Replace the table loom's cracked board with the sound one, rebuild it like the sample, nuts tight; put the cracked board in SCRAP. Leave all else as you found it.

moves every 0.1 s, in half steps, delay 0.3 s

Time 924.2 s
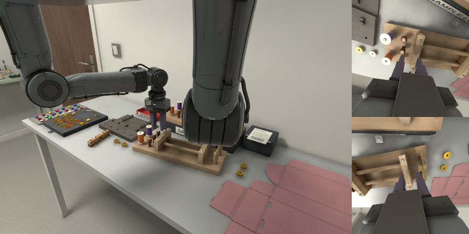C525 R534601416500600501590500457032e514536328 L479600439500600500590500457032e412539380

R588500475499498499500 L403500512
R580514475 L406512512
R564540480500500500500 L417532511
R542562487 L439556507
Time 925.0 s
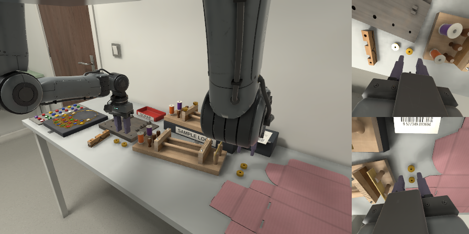C525 R565611405499600500590500457036e523535327 L442610443500600500590499457036e403537364

L501512499
L501502499
R499500499
hold
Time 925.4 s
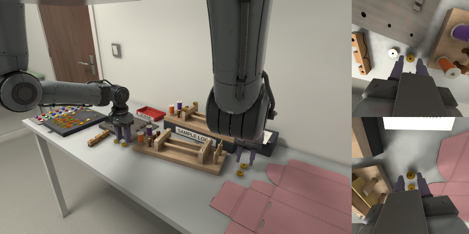C525 R565620405500600500590500457036e525534330 L442620443500600500590500457036e400537369

hold
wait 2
R500512500 L500512500
R501526499 L500526500
R500528500 L499528501
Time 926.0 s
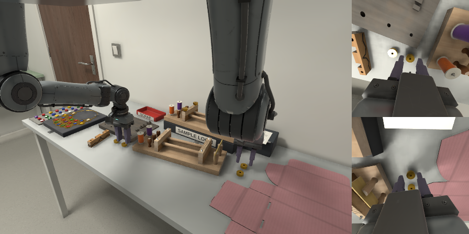C525 R565620405500600500590500457036e525534330 L442620443500600500590500457036e400537369

R500522500 L499522501
R500512500 L500512500
R500504500
hold
